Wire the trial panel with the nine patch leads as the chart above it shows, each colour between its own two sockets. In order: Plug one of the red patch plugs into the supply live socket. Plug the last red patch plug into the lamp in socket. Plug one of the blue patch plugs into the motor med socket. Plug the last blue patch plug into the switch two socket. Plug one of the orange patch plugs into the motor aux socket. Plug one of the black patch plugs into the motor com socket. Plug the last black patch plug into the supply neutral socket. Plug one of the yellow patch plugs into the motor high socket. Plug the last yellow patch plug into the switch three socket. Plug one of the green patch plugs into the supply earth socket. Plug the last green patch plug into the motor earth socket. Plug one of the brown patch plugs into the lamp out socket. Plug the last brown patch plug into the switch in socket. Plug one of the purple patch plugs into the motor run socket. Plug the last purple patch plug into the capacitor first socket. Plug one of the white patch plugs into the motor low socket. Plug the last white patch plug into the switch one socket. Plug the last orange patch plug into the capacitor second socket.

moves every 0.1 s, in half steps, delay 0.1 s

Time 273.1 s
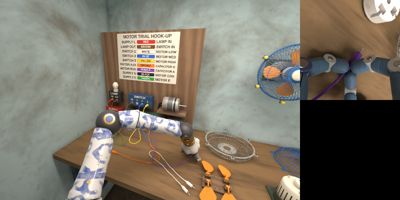C519 R564627411538583541592471473005t500489632i509505631m491506632e463559369

R500468500t500502499m503497498
R500484500
hold
hold
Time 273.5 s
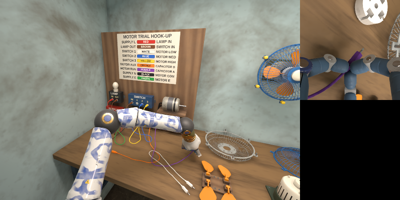C519 R564622411538583541592471473004t500489632i508505631m491506632e462558368

hold
R497478501t500504498i497499499m505497496
R493456502501498498500i497498499
R482442504503496499500i497498499m505496496
R470440507503492499500t500504497m506495496
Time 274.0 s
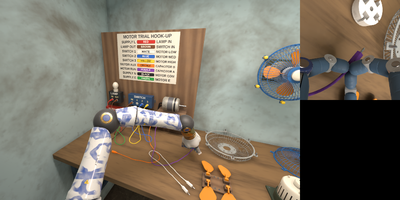C519 R564618412538583541592471473003t500490632i507504630m492506632e461556367

R451444515506488496500
R432452521508482494500
R417472527508478494500
R412494534508478494500t500505497i497499498m506495495
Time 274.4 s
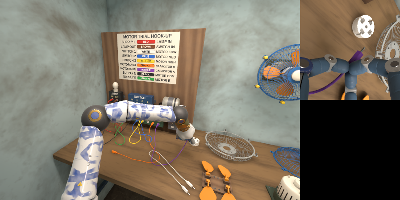C519 R555606414537580547593470478002t500490632i506503630m492506633e453550360

R417518544508478494500i497498498m507495494
R429532554510478497500i497499499m506495495
R453538562507482498500i498499499
R473536567505488498500i497499499
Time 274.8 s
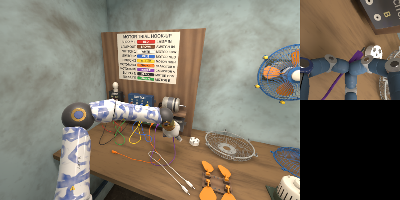C519 R536607424531575559594466493001t500490632i506503630m492506633e444546353

R493526565503492499500t500506497i496498498m507494495
R505516561503496499500t500506496m508494493
R512508553i495497497
R512502540502498501500t500507496m509493493
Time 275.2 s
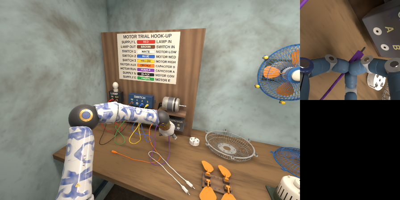C519 R533613438528573562594465499001t500491633i506503630m492506633e446550360

R509500522
Rt500505497i497499499m506495495
R500498500m507495495
Ri497498498
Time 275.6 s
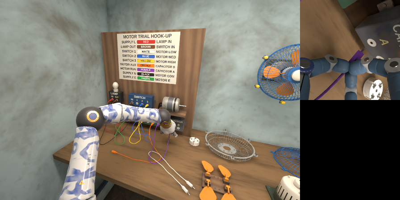C519 R534614444527573563594465499001t500491633i506503630m492506633e448554364

hold
hold
R503496503497504501500
R504494508495506502500
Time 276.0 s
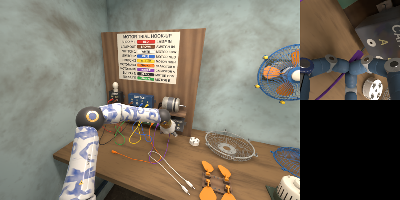C519 R534613444527572563594465499001t500491633i506503630m492506634e448553364

R503494510493506502500
R504494508493506502500
R504496508
R506498508
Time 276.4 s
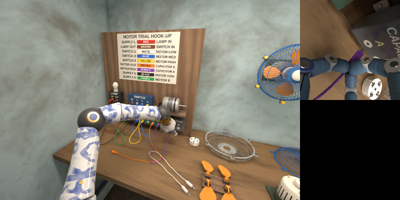C519 R535612445529576559594467497001t500491633i506503630m492506634e448556367

R503500510
R503500510
R504500508
R504500508
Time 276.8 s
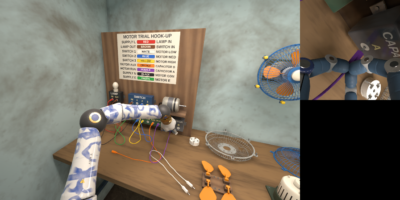C519 R536612447529576558594467496001t500491633i506503630m492506634e449558368

R503500510
R503500510t500506496i496498498m507494494
Rt500507496i495497497m508493493
Rt500507495m509493492
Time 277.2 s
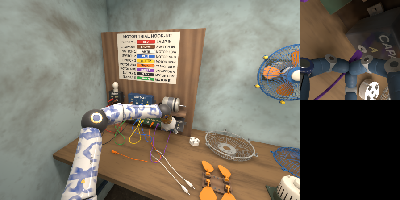C519 R536612449529576558594467496001t500491633i506503630m492506634e450559369

Ri495497496
hold
hold
R499500502505500498500t500509494i492496494m512491490
R497500503512500496500t500516488i484491486m520487480
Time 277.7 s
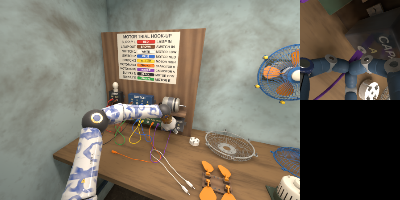C519 R537612449529576558594467496001t500491633i505503630m492506634e450559370

R498500506515500494500t500522481i477487475m527483469
R502500507513500494500t500522480m527483468
R503500510513500494500i478487475
R504500514513500494500
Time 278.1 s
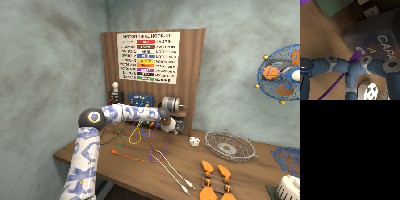C519 R536612449532569565593464493000t500491633i504503630m492506634e448556367

R504500514508500494500
R506500515
R504500514
R504500514
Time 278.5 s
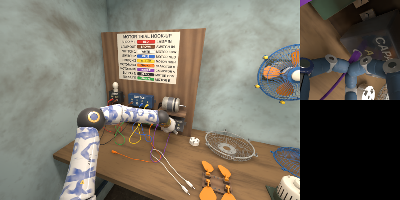C519 R537612450534565568592461491000t500491633i504503629m492506634e448555366

R505500516
hold
hold
R504500518
R506500521
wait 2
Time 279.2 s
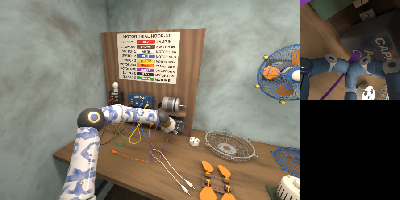C519 R537612450534565568592461491000t500490633i503502629m492506634e448556367

hold
hold
hold
hold
hold
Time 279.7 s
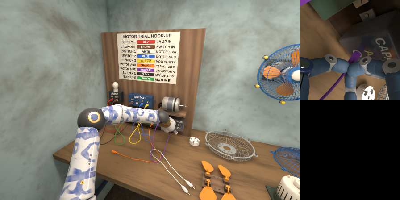C519 R537612451534565568592461491000t500490633i503502629m491506634e448556367

hold
hold
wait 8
R502498511i479488477
R499498502t500518486i484491484m523486476
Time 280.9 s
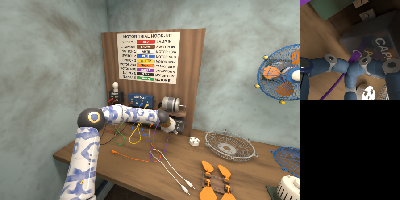C519 R537612451534565568592461491000t500490633i503502629m491506634e448556367

R498498499t500506494i497498496m510494490
Rt500496499i508504503m497501498
R498498499t500494500i510506504m495502499
R496496494t500493500i509505503m494502499
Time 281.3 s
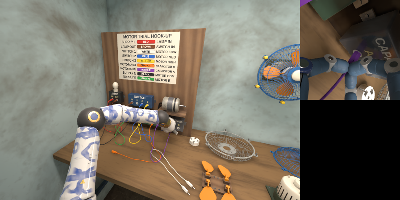C519 R537612451534565568592461491001t500490632i505503629m491506633e448555366

R491494478500502500500t500496501
R486494459500506500500t500499500m498501500
R484490442499512502500
R483486433497520503500t500498500i503502500m498501500
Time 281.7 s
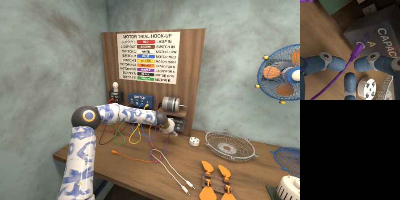C519 R535611444536564568591461488016t500484633i513508632m486508632e446552362

R485482425495532502500t500497500
R487478421495542502500
R490476423494552504500
R495476427494556504500
